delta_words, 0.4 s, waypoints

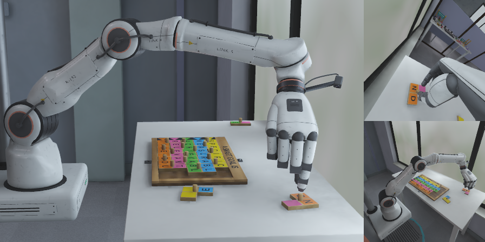R 263 389 1153, 0 100 0, -11 0 -99, 8, tips 21 46 177, 22 87 178, 9 62 105, -14 57 93, -30 55 84. Base. Camera 448, 0 22 98, 100 0 0

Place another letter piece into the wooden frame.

R right 1 down 23 tipaway 0 open 1t500500500i500499500m500500499r500500500l500500500 B500500500
